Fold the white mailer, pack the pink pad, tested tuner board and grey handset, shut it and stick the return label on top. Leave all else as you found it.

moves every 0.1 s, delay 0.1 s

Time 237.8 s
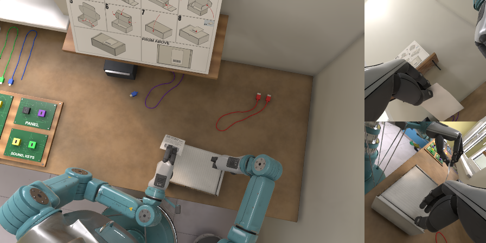C577 R538785281500600500405500531020t515529624i521564625m504565625e535733214 L495767292522557579485582445000t515458623i521449625m505447624e411774267

L542506486e538495485
L537507488e536491492
L528509491e528491501
L517511493e520492505
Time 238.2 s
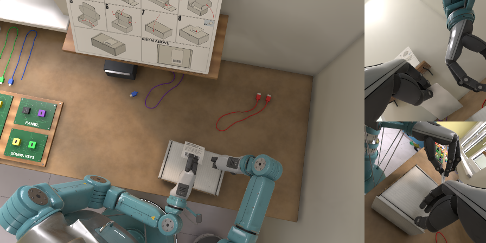C577 R538785281500600500405500531020t515529624i521564625m504565625e535733213 L512770286522557579484582445000t515458623i521449625m505447624e427772260

L506517487e512495505
L497522480e507496503
L493524478499500500500e506497502
L493523481497500501500e506497500
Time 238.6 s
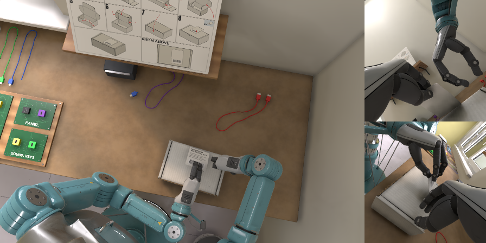C577 R538785281500600500405500531020t515529624i521564625m504565625e535733213 L514778279523557579484582445000t515458623i521449625m505447624e434770262

L495522485496500501500e503499496
R498500501 L497521488495500501500
R486501504 L497519491495500502500
R473503508 L498515495496500502500
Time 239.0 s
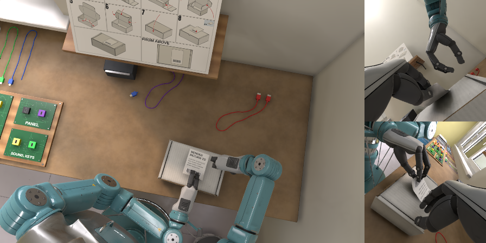C577 R537785282500600500405500531020t515529624i521564625m504565625e535733214 L512787273522562576483579441000t515458623i521449625m505447624e435769260

R466504510 L499509498497500501500
R466504510e492510500
R466504510e495505501 Lt504486495m500506497
R469504509e497501502
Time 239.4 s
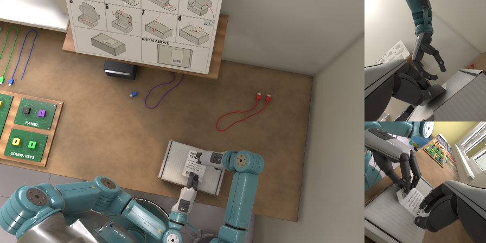C577 R523787286500600499405501531020t515529624i521564625m504564625e531738214 L512791272521564573482576438000t515458623i521449625m505447624e434770258

R480508506e499499501
R493513502e500499500
R500515500e500499500
R501514500e499499500
